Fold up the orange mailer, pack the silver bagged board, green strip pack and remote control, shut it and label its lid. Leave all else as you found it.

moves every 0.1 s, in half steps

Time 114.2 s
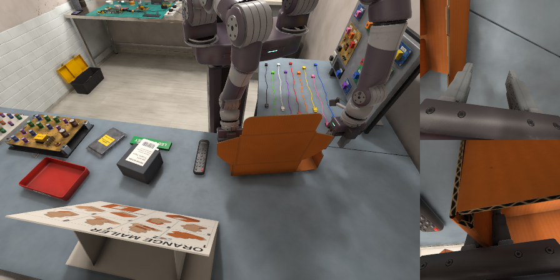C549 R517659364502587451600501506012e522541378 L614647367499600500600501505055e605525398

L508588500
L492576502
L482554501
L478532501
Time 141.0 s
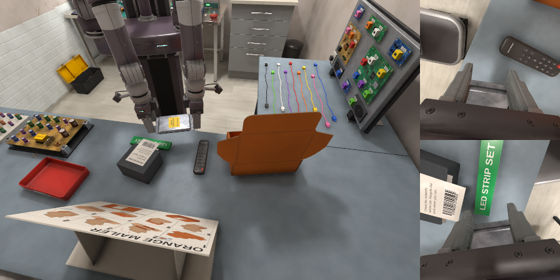C549 R439639393504600500488500599055e420518419 L484637396496600500512500401055e483516424

hold
B500501500
B501502500
B501503500
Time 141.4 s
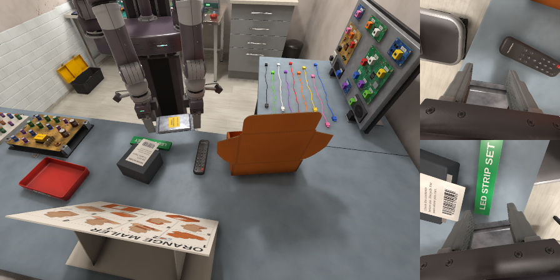C549 R440639393504600500488500599055e421518419 L484637396496600500512500401055e484516424

B501504500
B502506499
B502507499
B502508499
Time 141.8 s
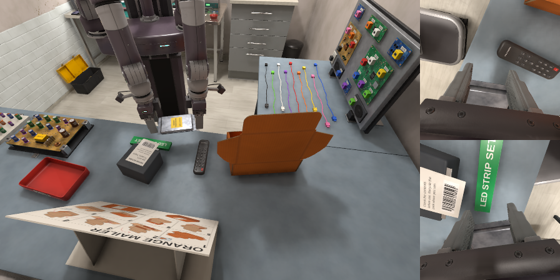C549 R442639392504600500488500599055e423518418 L487637395496600500512500401055e486516423

B502509499
B503510499
B503510499
B503510499
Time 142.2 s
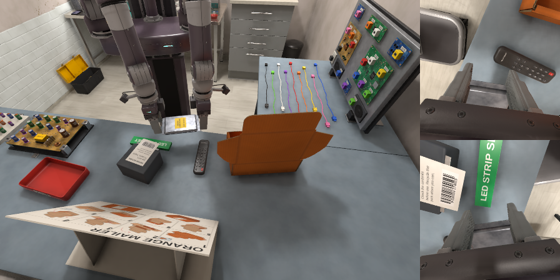C549 R446639391504600500488500599055e427518418 L491637395496600500512500401055e490516423

B503510499
B503509499
B503509499
B502509499
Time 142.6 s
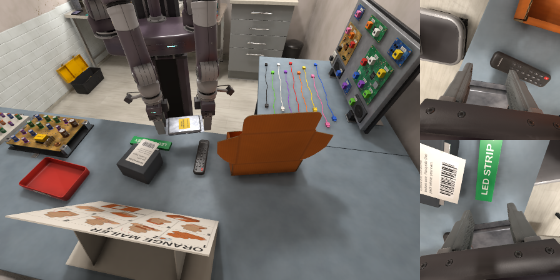C549 R450639390504600500489500599055e431518417 L495637393496600500511500401055e494516421

B502508499
B502507499
B502506500
B501505500
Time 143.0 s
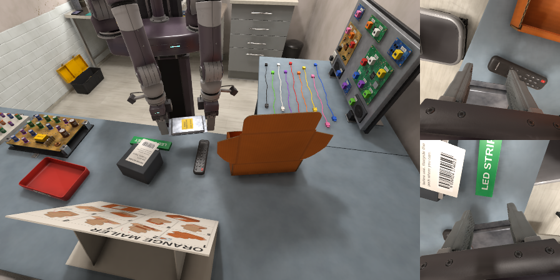C549 R453639390504600500489500599055e434518416 L498637393496600500511500401055e497516421

B501503500
B501502499
hold
B500501500
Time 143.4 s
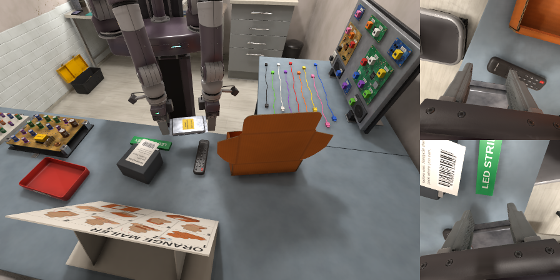C549 R454639390504600500489500599055e435518416 L498637393496600500511500401055e498516421

B500502500
B501503500
B502505499
B502506499
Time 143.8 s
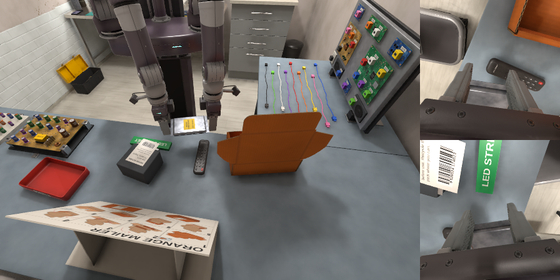C549 R455639389504600500489500599055e436518416 L500637392496600500511500401055e499516420

B502507499
B502508500
B502509499
B503509499
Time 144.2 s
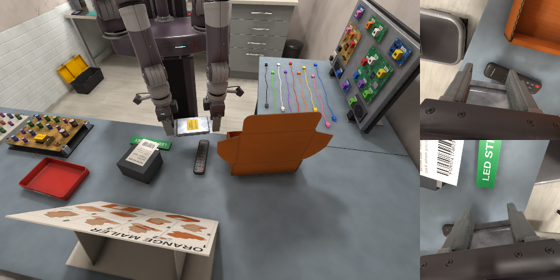C549 R458639389504600500489500599055e440518415 L503637392496600500511500401055e502516420

B503510499
B503510499
B503510499
B503510499
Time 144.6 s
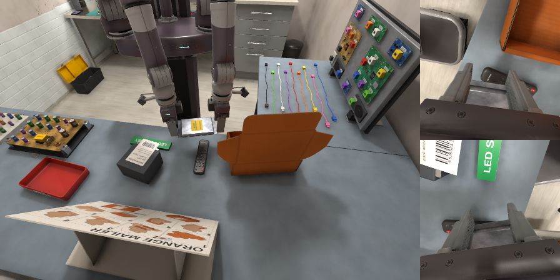C549 R463639388504600500490500599055e444518414 L507637390496600500511500401055e507516418

B503509499
B502508499
B502508499
B502507499
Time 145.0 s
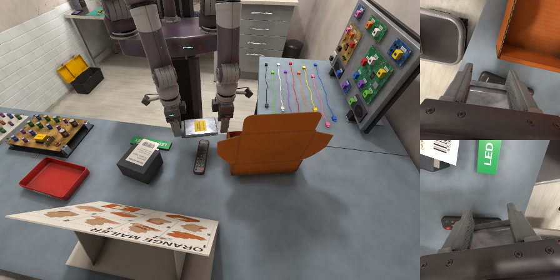C549 R466639387504600500490500599055e448518414 L511637390496600500510500401055e510516418

B502506499
B501505500
B501503500
B501502500
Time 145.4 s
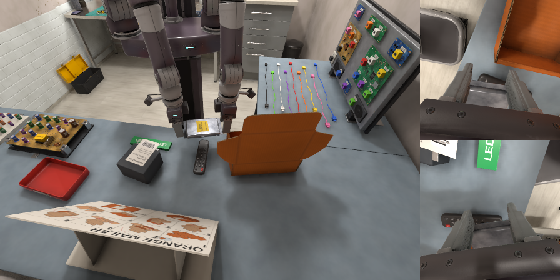C549 R468639387504600500490500600055e450518413 L513637389496600500510500401055e512516417

hold
hold
B500502499
B501504499
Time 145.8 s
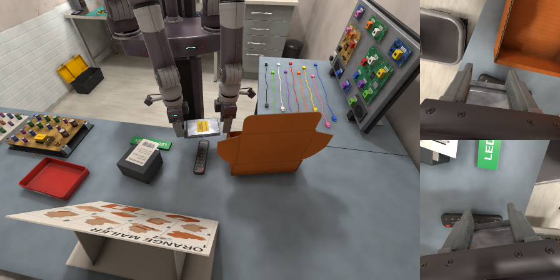C549 R468639387504600500490500600055e450518413 L513637389496600500510500400055e513516417

B502505499
B502506500
B502507500
B502508499
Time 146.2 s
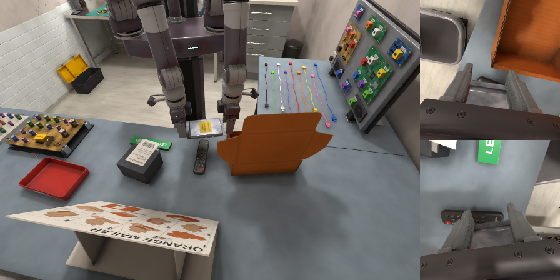C549 R471639386504600500490500600055e453518413 L516637388496600500510500400055e515516416

B502509499
B503509499
B503510499
B503510499
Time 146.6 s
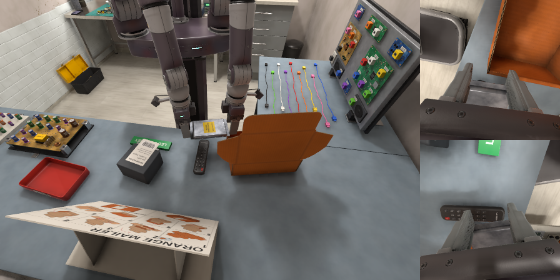C549 R475639385504600500491500600055e457518412 L520637387496600500509500400055e519516415

B503510499
B503509499
B502509499
B502509499
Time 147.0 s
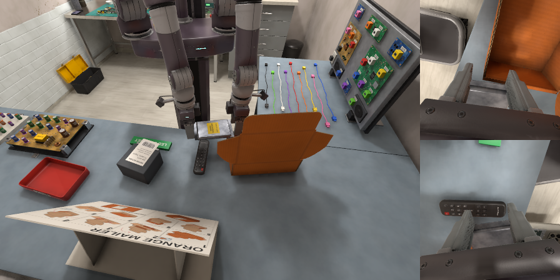C549 R479639384504600500491500600055e460518411 L524637386496600500509500400055e523516414

B503508499
B502507499
B502506499
B501505499
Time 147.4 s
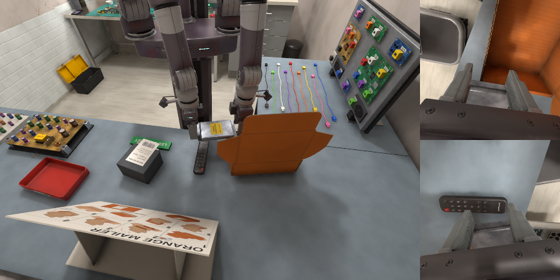C549 R482639383504600500491500600055e464518410 L526637385496600500509500400055e526516413

B501504500
hold
hold
B500501500
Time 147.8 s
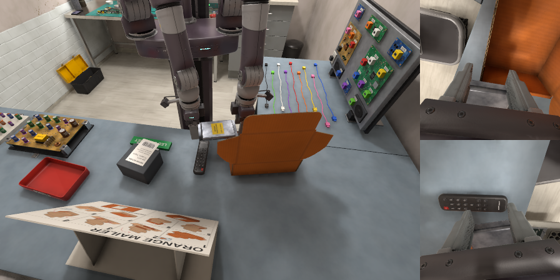C549 R483639383504600500491500600055e465518410 L527637385496600500509500400055e527516413

B501502499
B501503499
B502505499
B502506500
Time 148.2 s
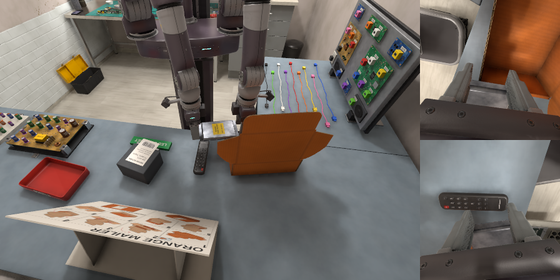C549 R484639383504600500491500600055e466518410 L529637385496600500509500400055e529516413

B502507500
B502508499
B502509499
B503509499
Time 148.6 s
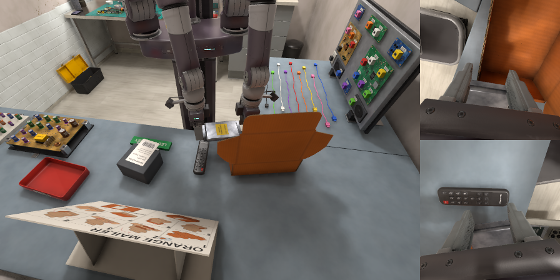C549 R487639382504600500492500600055e469518409 L532637384496600500508500400055e532516412

B503509499
B503510499
B503510499
B503510499
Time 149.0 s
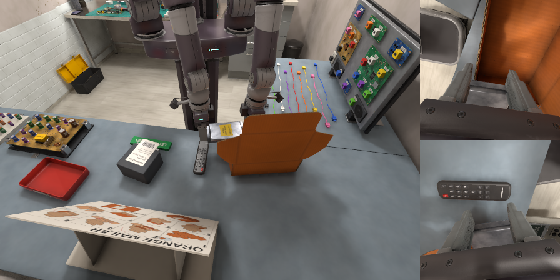C549 R491639381504600500492500600055e473518408 L536637383496600500508500400055e536516411

B502509499
B502509499
B503508499
B502507499
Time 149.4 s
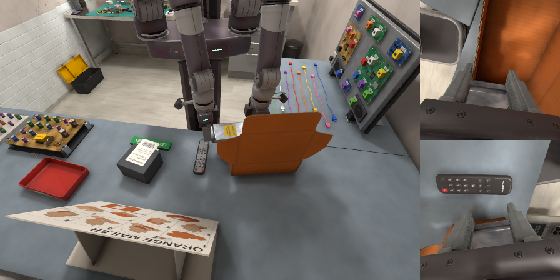C549 R495639380504600500492500600055e477518407 L540637382496600500508500400055e540516410

B502506499
B501505499
B501503500
hold
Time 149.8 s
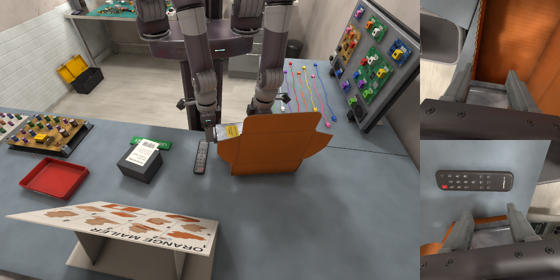C549 R497639380504600500492500600055e479518407 L541637381496600500508500400055e542516409

B500501500
hold
B501502500
B502504500
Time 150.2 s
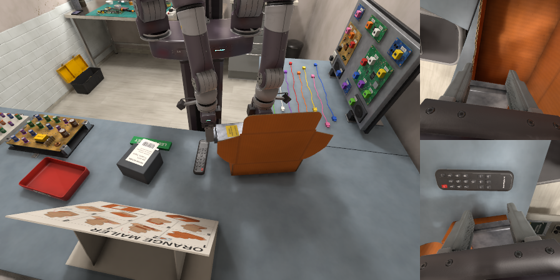C549 R497639380504600500492500600055e479518407 L542637381496600500508500400055e542516409

B502505499
B501506499
B502507499
B502508499
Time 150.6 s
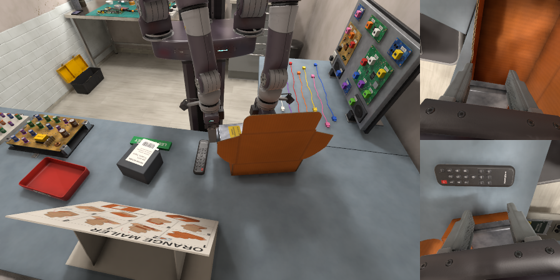C549 R500639379504600500493500600055e482518406 L544637380496600500507500400055e545516408

B503509499
B503510499
B503510499
B503510499
